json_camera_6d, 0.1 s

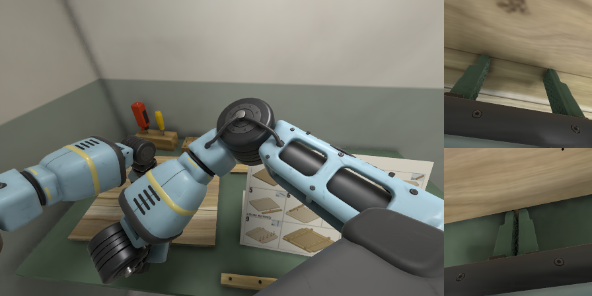R -181 285 462, 0 51 86, 100 3 -2, 4. L -234 164 588, 0 76 65, 100 3 -4, 70. Base. Head -25 40. Camera 532, 0 -77 -64
{"right": {"position": [-0.181, 0.285, 0.462], "rotation": [0.038, -0.857, 0.513, 0.999, 0.031, -0.021], "gripper": 0.004}, "left": {"position": [-0.234, 0.164, 0.588], "rotation": [0.046, -0.645, 0.763, 0.999, 0.029, -0.036], "gripper": 0.070}, "base": [0.000, 0.000, 0.000], "head": [-0.434, 0.701]}

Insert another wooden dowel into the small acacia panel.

{"right": {"position": [-0.181, 0.281, 0.468], "rotation": [0.044, -0.867, 0.497, 0.999, 0.037, -0.024], "gripper": 0.000}, "left": {"position": [-0.234, 0.176, 0.594], "rotation": [0.049, -0.636, 0.770, 0.999, 0.031, -0.038], "gripper": 0.070}, "base": [0.000, 0.000, 0.000], "head": [-0.433, 0.701]}
